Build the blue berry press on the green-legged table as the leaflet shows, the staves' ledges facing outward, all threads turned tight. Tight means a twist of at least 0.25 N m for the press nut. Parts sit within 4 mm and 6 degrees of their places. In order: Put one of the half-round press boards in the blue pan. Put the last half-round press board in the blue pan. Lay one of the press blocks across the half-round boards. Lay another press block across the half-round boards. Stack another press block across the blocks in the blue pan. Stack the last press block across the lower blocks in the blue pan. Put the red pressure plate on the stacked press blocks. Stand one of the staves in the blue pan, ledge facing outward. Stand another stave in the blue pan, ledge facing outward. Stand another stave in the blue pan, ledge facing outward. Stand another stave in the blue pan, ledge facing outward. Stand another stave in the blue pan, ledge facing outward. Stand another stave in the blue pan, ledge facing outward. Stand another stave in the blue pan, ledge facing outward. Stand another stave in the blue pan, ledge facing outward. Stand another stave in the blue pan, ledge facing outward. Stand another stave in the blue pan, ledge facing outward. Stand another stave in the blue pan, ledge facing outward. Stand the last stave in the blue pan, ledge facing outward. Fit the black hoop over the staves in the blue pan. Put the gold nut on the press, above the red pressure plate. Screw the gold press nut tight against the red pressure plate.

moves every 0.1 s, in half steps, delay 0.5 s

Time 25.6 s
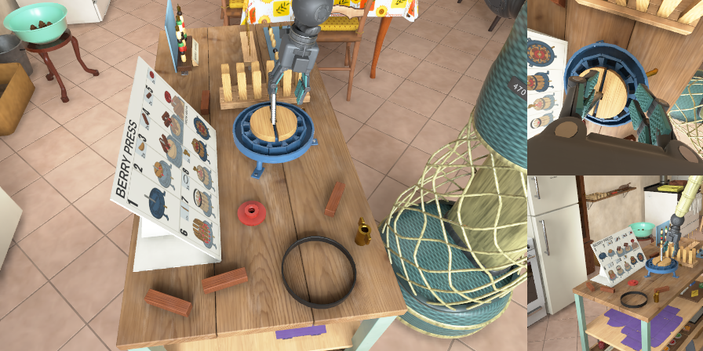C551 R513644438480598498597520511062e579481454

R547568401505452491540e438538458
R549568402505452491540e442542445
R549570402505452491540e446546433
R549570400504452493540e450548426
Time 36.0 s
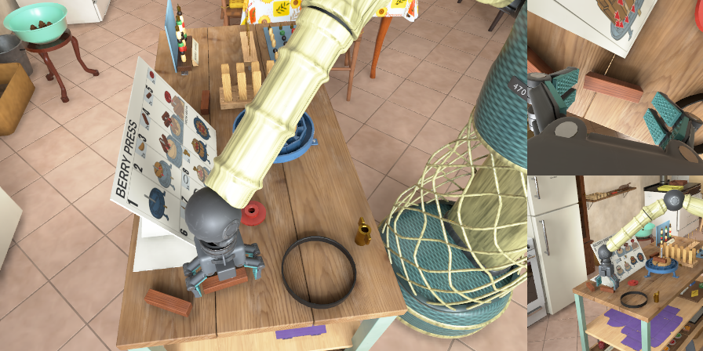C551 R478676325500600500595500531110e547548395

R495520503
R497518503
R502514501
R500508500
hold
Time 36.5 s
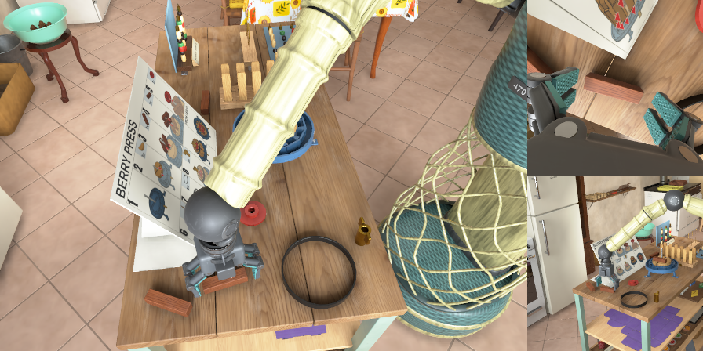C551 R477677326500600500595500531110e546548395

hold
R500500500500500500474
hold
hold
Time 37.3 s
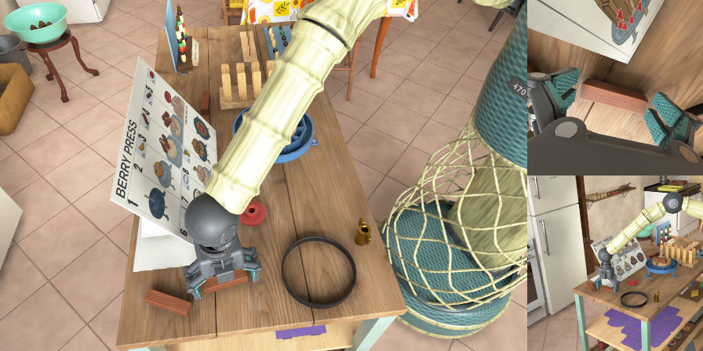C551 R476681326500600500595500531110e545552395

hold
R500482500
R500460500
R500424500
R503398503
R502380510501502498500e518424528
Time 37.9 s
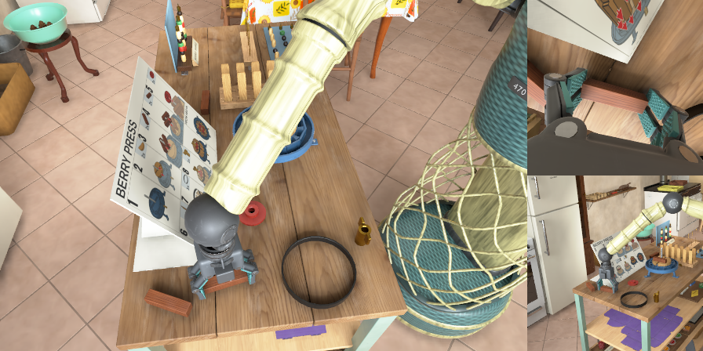C551 R476681326500600500595500531093e545552395

R506380524e519420537
R513400559501502498500e521408552
R521424589500504500500
R527444610498506499500
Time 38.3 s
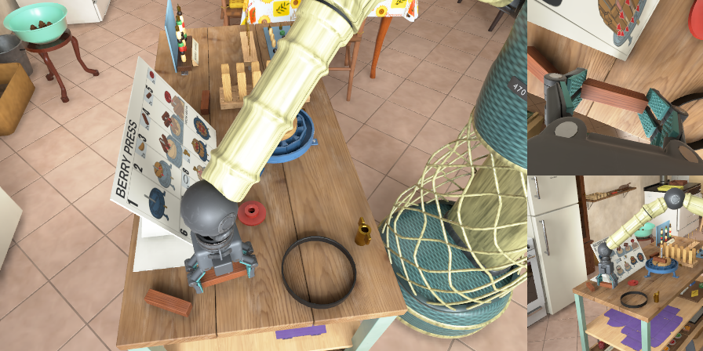C551 R476670326499600500595501531093e547546396

R528456618500506497500
R528464621503506497500e521426581
R528464621503506497500e523432580
R528464621501506498500e526434580
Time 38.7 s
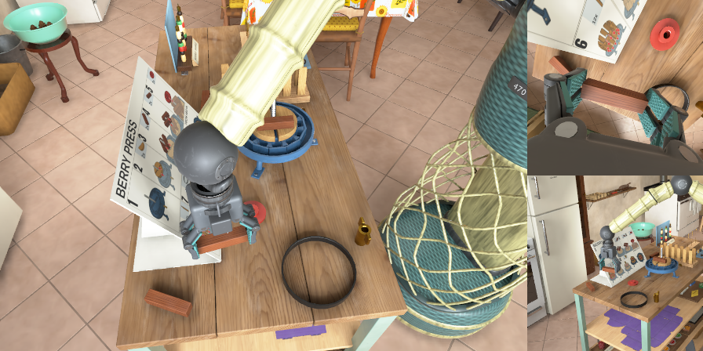C551 R479647335499600500596501529093e552528403

R528462621501506498500e528438581
R528464621501508498500e531442581
R530464622501508498500e535446582
R530464622501506498500e538450582
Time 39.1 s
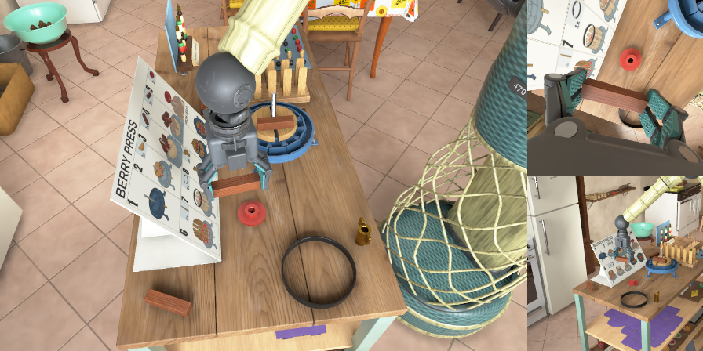C551 R485638360500600500597500525093e557508420

R530464622501506498500e539454583
R527464623503506500500e542458583
R527464623503506500500e543462582
R528470621503506497500e543468582
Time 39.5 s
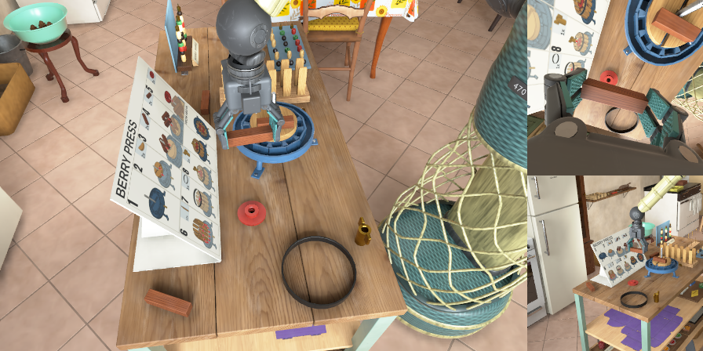C551 R491629385500600499598500520093e564495438

R529486617501506498500e536476575
R521532589501506498500e505498544
R510576556e469520508
R503606524e443536480
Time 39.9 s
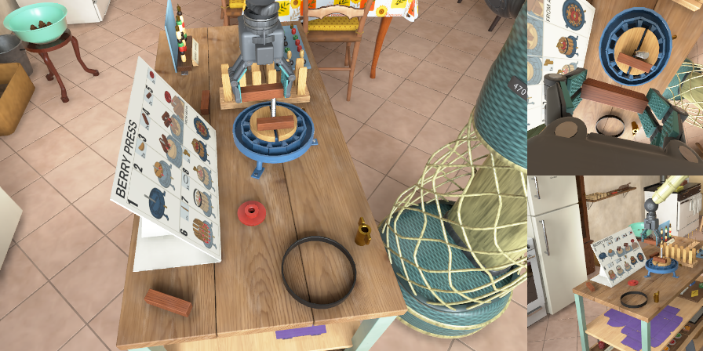C551 R498622411500600499599500516093e573484456

R499606504e438542471
R502586501e447538473
R502560501e463528482
R501536498e478518489
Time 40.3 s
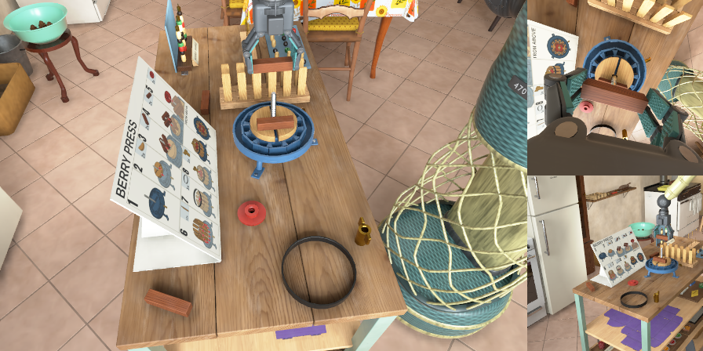C551 R504623433501600499599500511093e579480471

R501522498
R501510498
R500504500
hold
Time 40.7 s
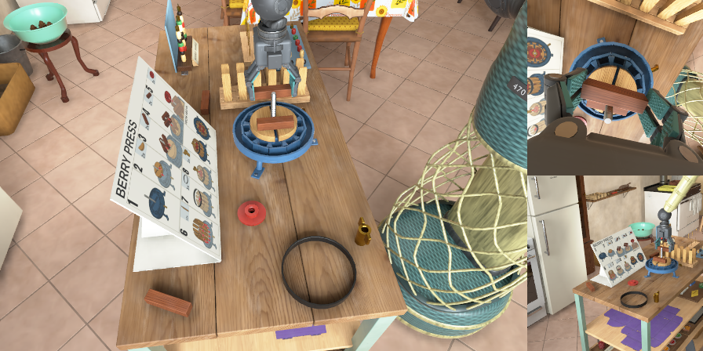C551 R504644435501600500599499511093e567488467

hold
R501500498
hold
hold
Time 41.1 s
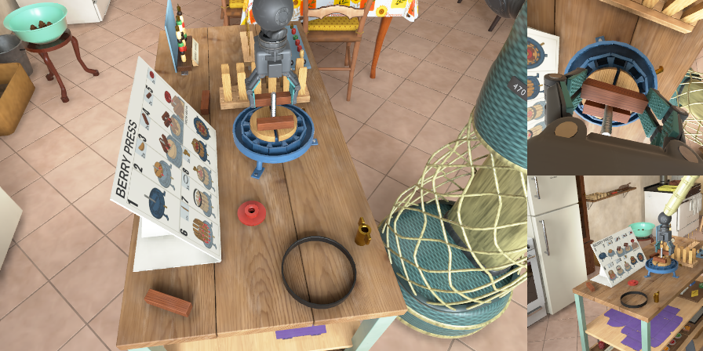C551 R504648434501600500599499511093e564491465

hold
R501510496
R502520491
R502528488
R501530490
R501528496
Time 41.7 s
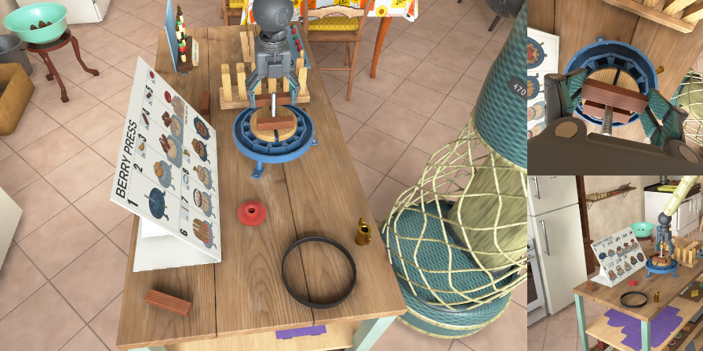C551 R504648434501600500599499511093e563491465

R501522498500500500510
R501510498500500500508
R501502498
hold
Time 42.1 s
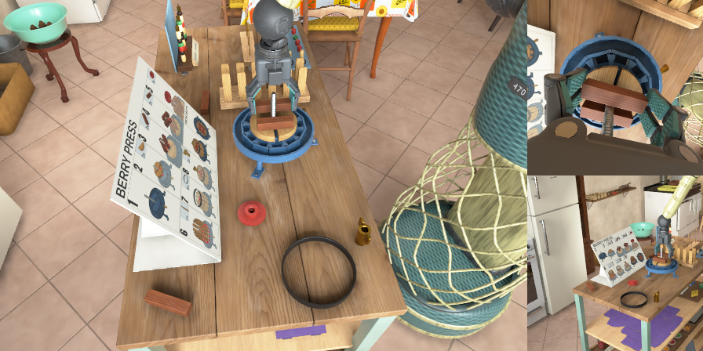C551 R504653433501600500599499511093e561493463

hold
hold
R500486500
R497468503
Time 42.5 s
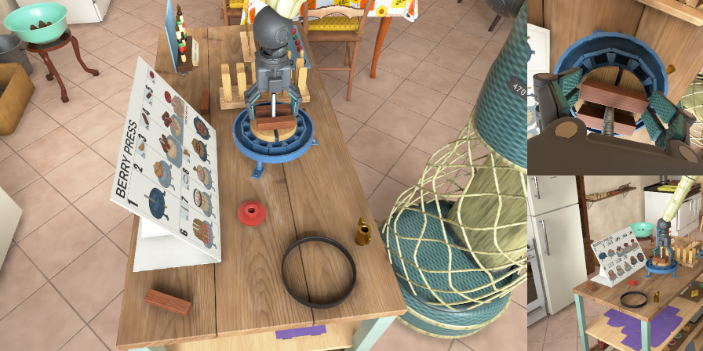C551 R504657432501600500599499511101e558496460

R486448514e524476531
R468440531500502500500e521478547
R442458556e503496555
R422480573500504500500e482518561
R413494581e472530560
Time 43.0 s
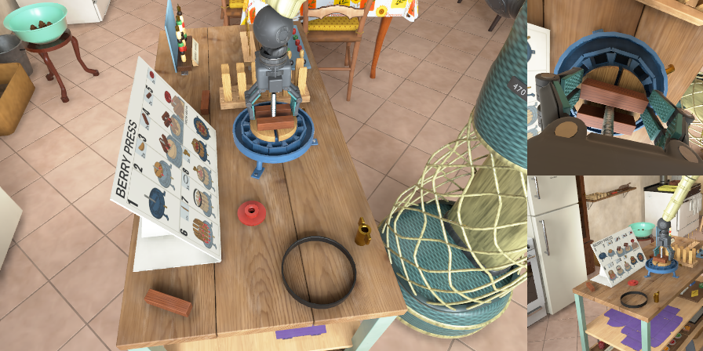C551 R504656432501600500599499511101e559495460

R412494582502504501460e470532556
R412492582502504501460e472534552
R413492581500504503460e471536549
R413494581500502503460e473538548
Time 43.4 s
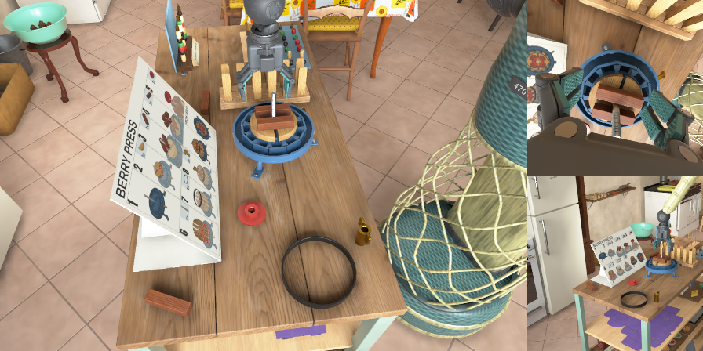C551 R497645439501600500599499511101e562492469

R414496582502502501481e470542545
R417508579502504501500e465550538
R423524571e460556532
R444556550e456560518
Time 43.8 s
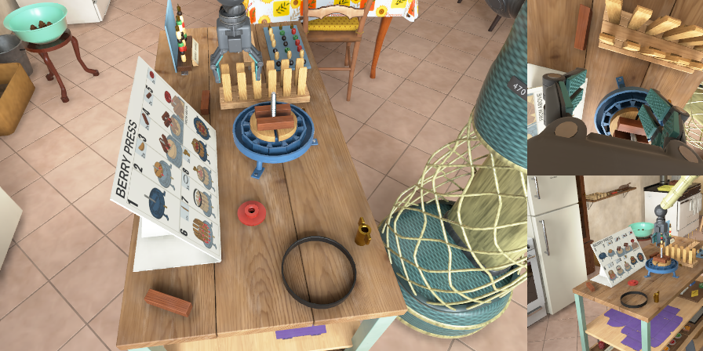C551 R478644457501600500600499508085e556499483

R468586525e456562505
R489600507e460560495
R498594499e465552491
R503572497e472540492
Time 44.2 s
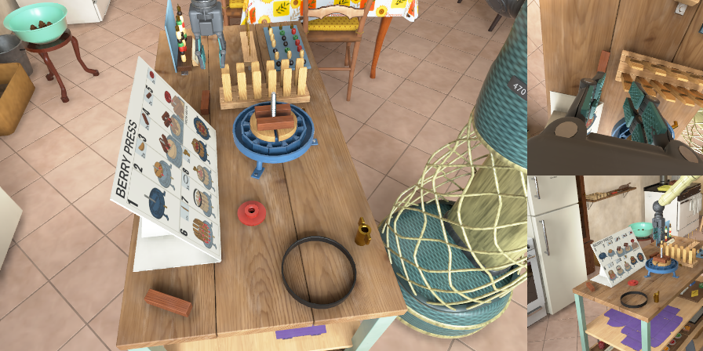C551 R460644474501600500600499505042e550508493

R503548497
R503528497
R503516497
R501508498
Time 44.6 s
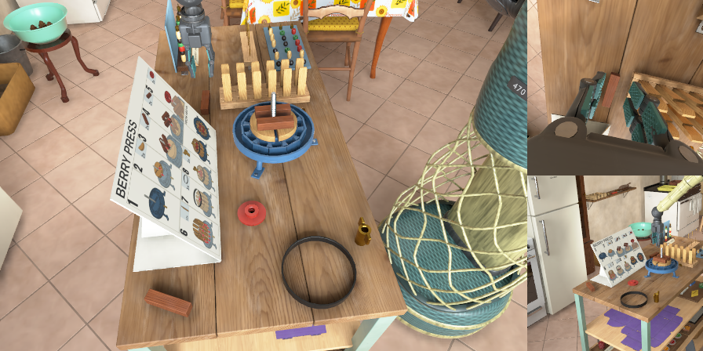C551 R451660482501600500600499505042e540522495

R501504498
R501502498500502500500
hold
hold
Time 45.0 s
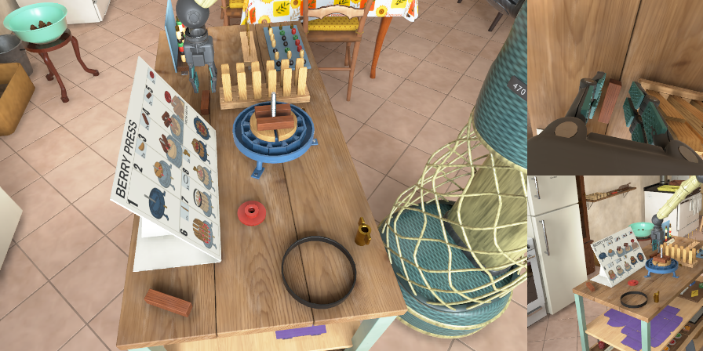C551 R452672482500600500600500505042e536529494

R500498500
hold
R500506500
R498514499
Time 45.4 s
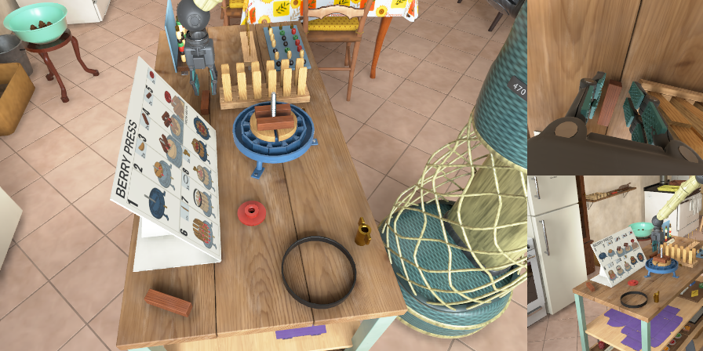C551 R452673482500600500600500504042e535529494

R500518497
R501518498
R501514498
R500508500
hold
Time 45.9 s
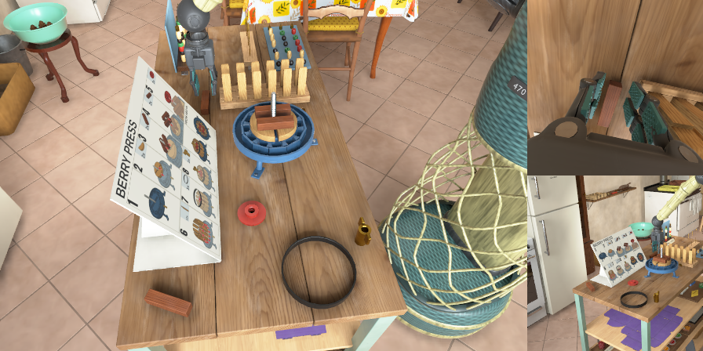C551 R452674482500600500600500504042e535530494

hold
R501498498500500500472
hold
hold
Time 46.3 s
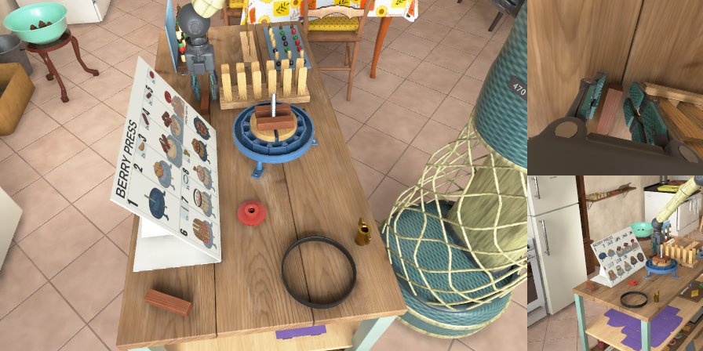C551 R451678482500600500600500504042e533532493

hold
hold
hold
hold
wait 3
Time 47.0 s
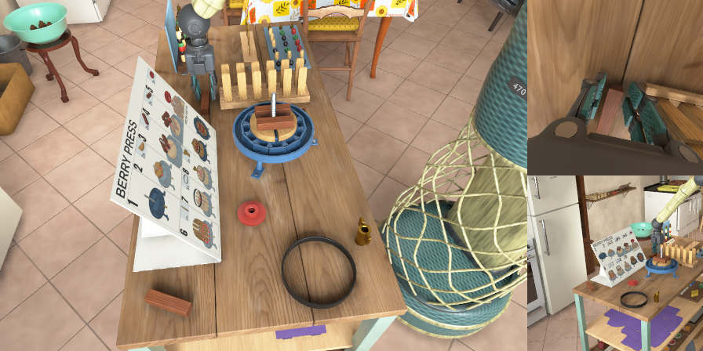C551 R451678482500600500600500504030e533533493

hold
hold
R501498498
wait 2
R501484498
R501464498
R501432498e525460511
R504406498e535446514
R507388495e542434509
R513388488e546432502
R533404465
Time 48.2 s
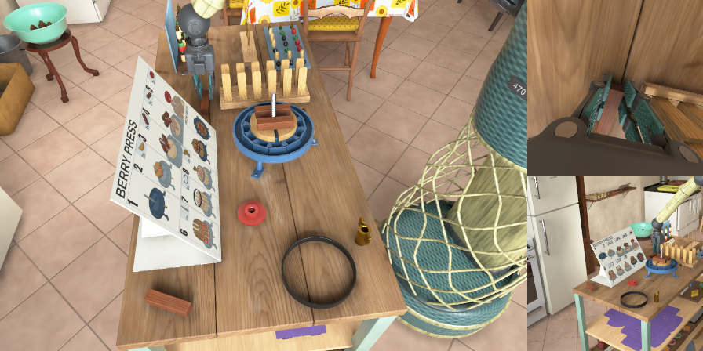C551 R451677482500600500600500504023e534532493

R555426442501498498500
R570452423501496498500
R580472413e539446460
R582484413498496499500
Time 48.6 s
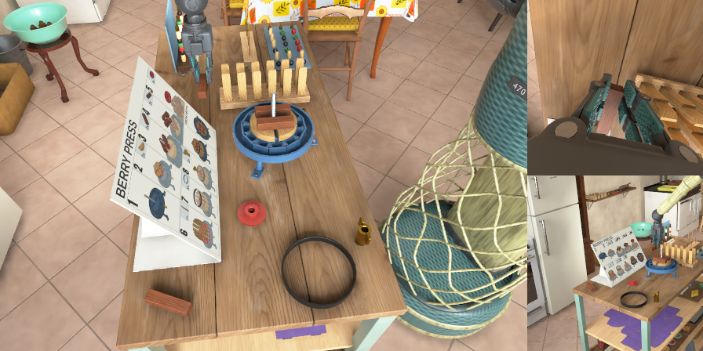C551 R452659481500600500600500504023e541521495

R581484414498494499500
R582482413500496497500
R582482413500496497500e537460453
R578484417e534466460
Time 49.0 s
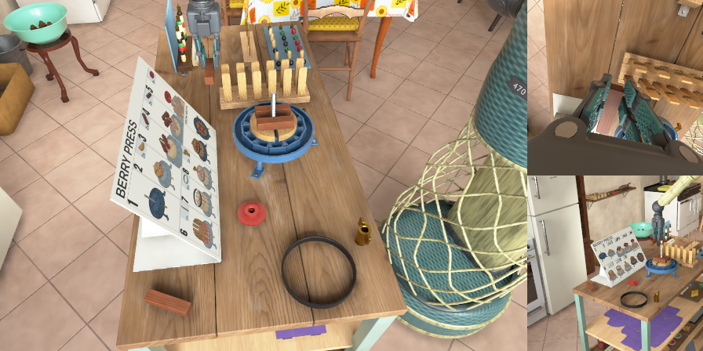C551 R462643470500600500600500506023e551506489

R568486429498498499500e531472463
R550498448498498499500e520484470
R530506465e507494480
R514512483e495502490
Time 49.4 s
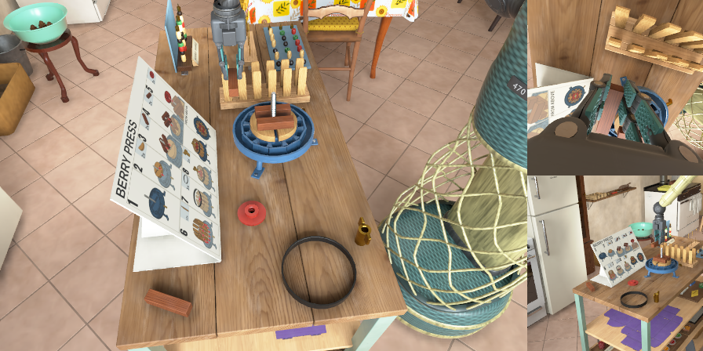C551 R479639452500600500600500508023e559495479

R504514495e491506498
R501512498
R500504500500498500500
R500500500
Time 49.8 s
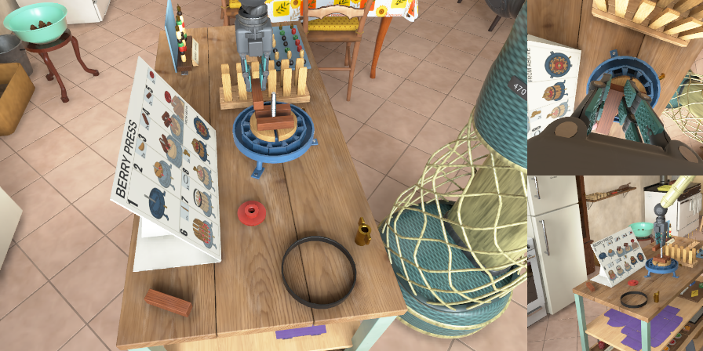C551 R494637437500600501599500511023e566489470

hold
hold
hold
R506510500
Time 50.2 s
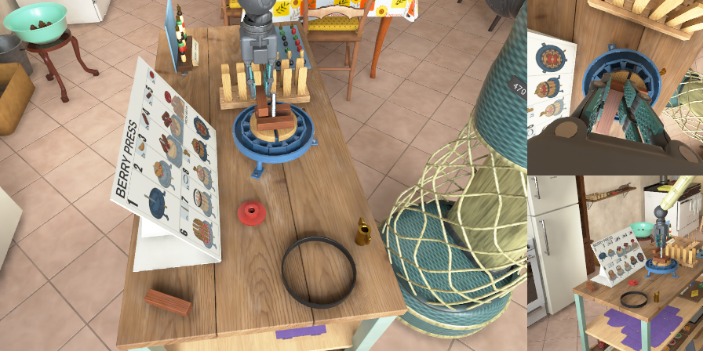C551 R496639435501600500599499511023e565489468

R508522499500502500500
R509530502
R507532501
R506528500
R503522500500500500510
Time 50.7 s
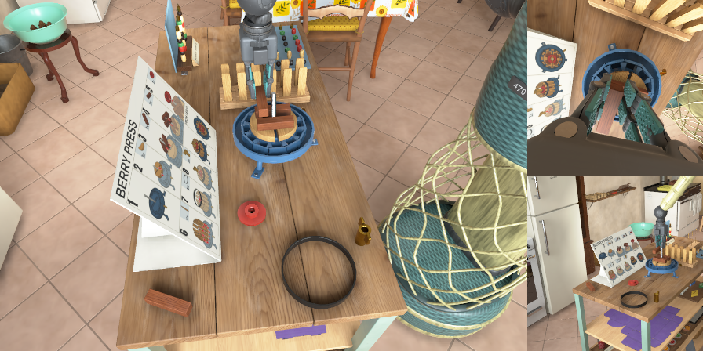C551 R495640435501600500599499512023e565490468

R500512500500500500508
hold
hold
R501498498
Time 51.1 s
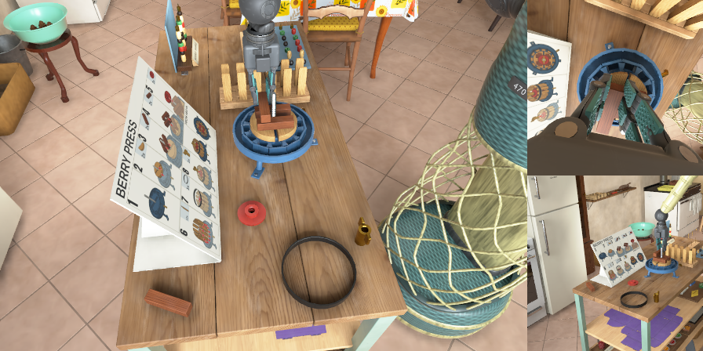C551 R497645435501600500599499511023e562492466

hold
hold
hold
R500484500
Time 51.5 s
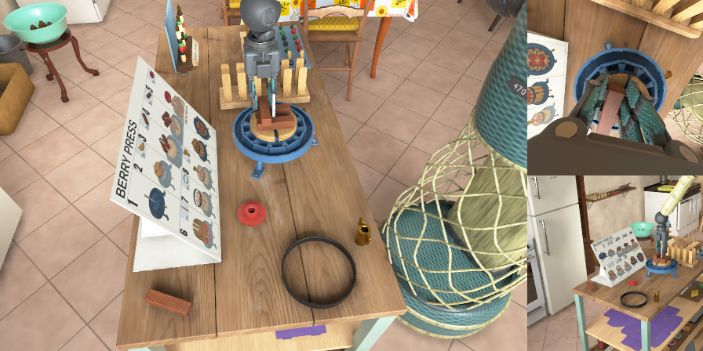C551 R497649435501600500599499511031e561493465

R500464500e520484517
R503432500e538470527
R502408494500498500500
R497408466500492500500
R493430434500484500500
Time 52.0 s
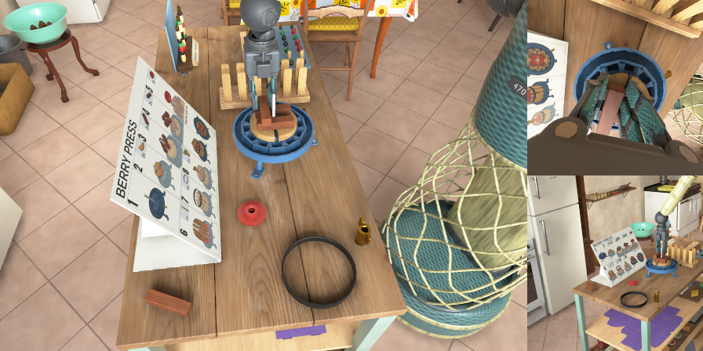C551 R497648435501600500599499511031e561493465

R489478404501478498500e490506463
R487520389501472498500e464528446
R486542383500470500500e452540436
R486544383499472502500e455542436
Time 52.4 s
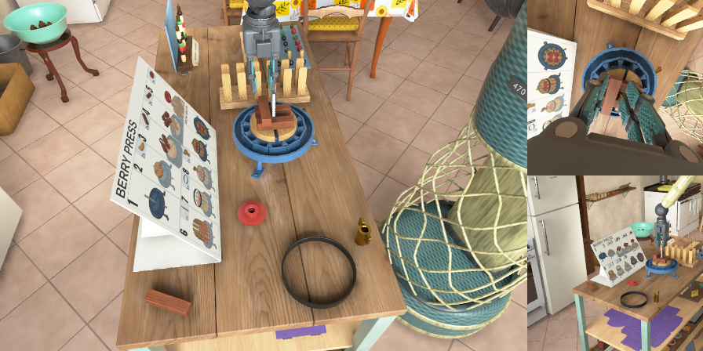C551 R497633434501600500599499512031e568487469

R489540383499472502500e458544432
R489542383500470500500e459550434
R486542383500470500500
R486544383497472500511
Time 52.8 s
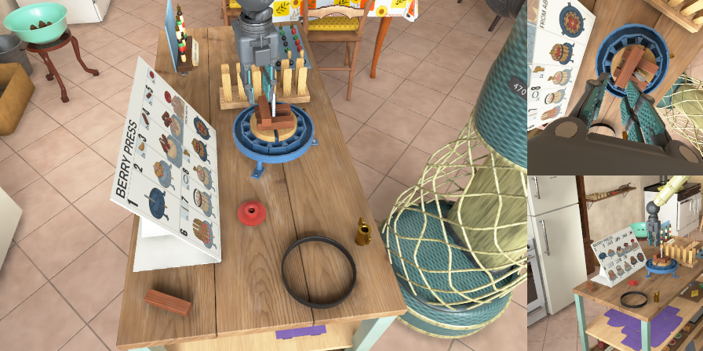C551 R495630413501600501596499529031e568487462

R489542383497472500500
R488542385499470502500e465562433
R484542384499470502500
R479544385499472502500
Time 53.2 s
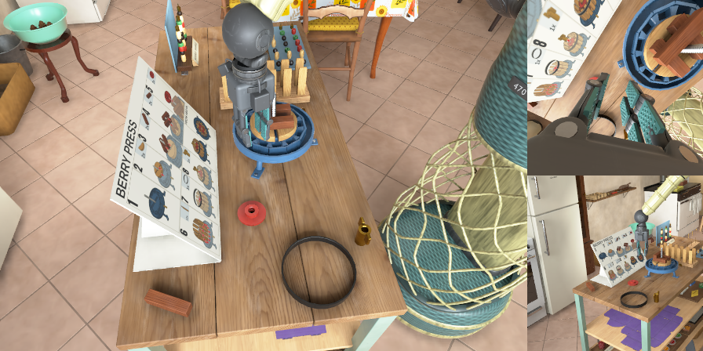C551 R492638389501600502587498549031e559497447

R474544386499472502500
R470542388499470502500e468588439
R460542393497470500500e467598443
R451544398497472500500e472606440
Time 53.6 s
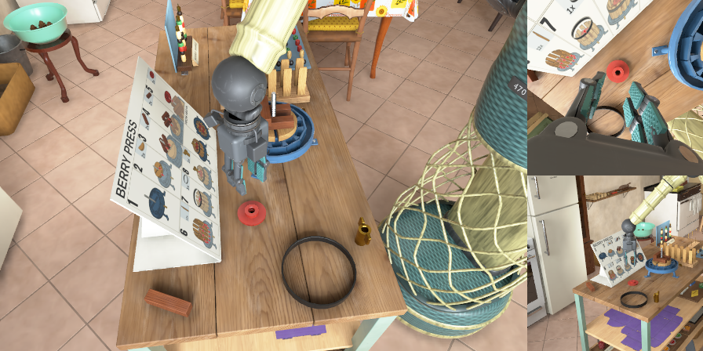C551 R488647364501600501575499567042e551509432

R438542403499472502500e477618438
R430540409497474503500e477630441
R431536423497476503500
R435532437499480502500
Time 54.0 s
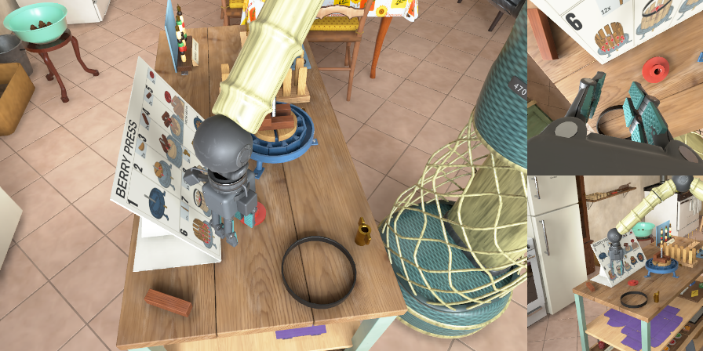C551 R482655340501600501558499581042e545526417

R451530450499484502500
R470536467497490503500
R485532484499494504500
R493522496
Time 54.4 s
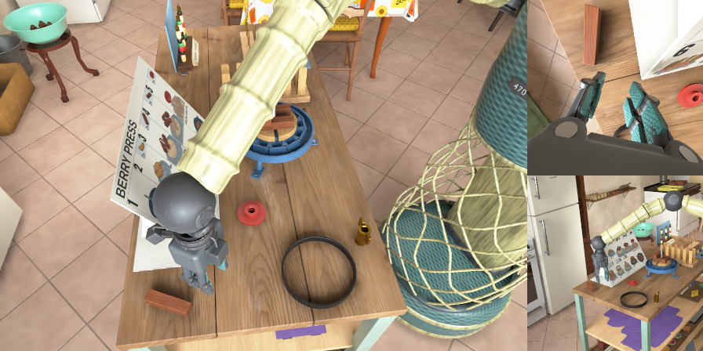C551 R468664320501600501541499591042e539552404

R498514499
R500510500
hold
hold
